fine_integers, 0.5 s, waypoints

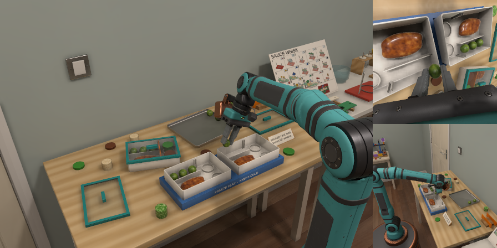R 541 -54 106, 0 45 -89, 0 89 45, 26. Base. Camera -297 609 812, 74 -43 -51, -52 -85 -4
54110,-5418,10560,62,30540,7249,2612,0,0,0

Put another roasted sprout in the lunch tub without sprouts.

54119,-5376,5539,62,30536,7250,2508,-6,20,1
